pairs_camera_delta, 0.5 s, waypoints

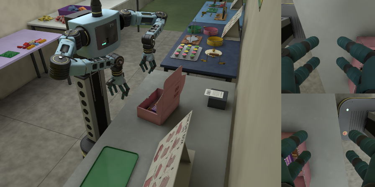R -126 3 1326, 3 82 57, -83 -29 47, 59, tips 19 -37 131, 19 37 131, -19 37 131, -19 -37 131. L 52 -164 1560, 2 82 57, 83 30 -47, 26, tips 19 21 132, 19 -21 131, -19 -21 131, -19 22 131. Base. Camera 919, -3 -82 -57

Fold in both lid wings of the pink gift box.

R: position x=+45 y=+0 z=-40 rotation rx=+5.8 ry=+1.7 rz=-2.8 grip=-26 thumb thumb_x=+0 thumb_y=+14 thumb_z=+0 index index_x=+0 index_y=-13 index_z=+0 middle middle_x=+0 middle_y=-13 middle_z=+0 ring ring_x=+0 ring_y=+13 ring_z=+0 | L: position x=+52 y=-3 z=-36 rotation rx=-5.4 ry=-1.9 rz=+3.2 grip=-1 thumb thumb_x=+0 thumb_y=+1 thumb_z=-1 index index_x=+0 index_y=+0 index_z=+0 middle middle_x=+0 middle_y=+0 middle_z=+0 ring ring_x=+0 ring_y=+0 ring_z=+0
